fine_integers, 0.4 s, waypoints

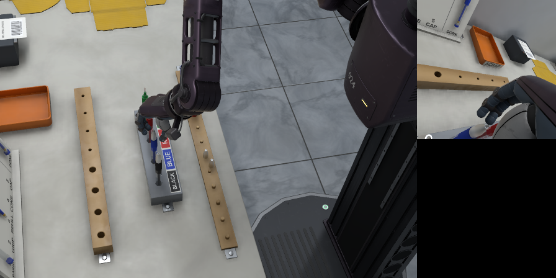R 515 -97 137, 0 0 -100, 68 -74 0, 27, tips 13 20 105, 20 59 105, 5 59 105, -8 33 55, -18 33 50. Base. Camera 670 664 1146, -21 -57 -80, -96 27 6
51545,-9708,13731,29268,11416,33,2695,1261,1963,10460,2000,5916,10531,547,5920,10470,-800,3285,5468,-1766,3267,4996,0,0,0

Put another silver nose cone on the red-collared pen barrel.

48171,-9135,17502,27742,14706,43,2676,1206,1989,10485,1964,5970,10524,551,5938,10476,-802,3291,5484,-1816,3278,4947,2,15,0
